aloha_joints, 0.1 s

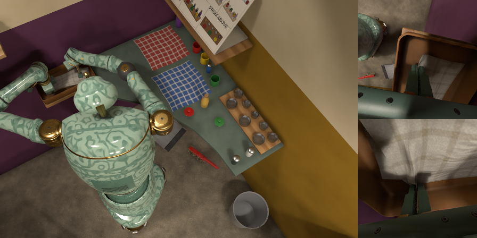R joints 111 -22 -98 49 -120 79 -159, 601 205 20, 37 21 -90, -50 86 -1, 5. L joints 101 73 -76 128 132 -120 29, 437 320 40, 6 3 -100, 91 40 6, 2. Torso joints 183. Base. Camera -414 -213 1451, 40 -8 -91, -12 -99 3
[1.768, 1.273, -1.334, 2.233, 2.302, -2.098, 0.512, 0.02, 1.930, -0.381, -1.712, 0.849, -2.099, 1.375, -2.768, 0.05, 0.183, 0.000, 0.000, 0.000]

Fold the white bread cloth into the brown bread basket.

[1.768, 1.273, -1.334, 2.230, 2.303, -2.099, 0.511, 0.01, 1.924, -0.386, -1.715, 0.840, -2.100, 1.373, -2.771, 0.00, 0.182, 0.000, 0.000, 0.000]
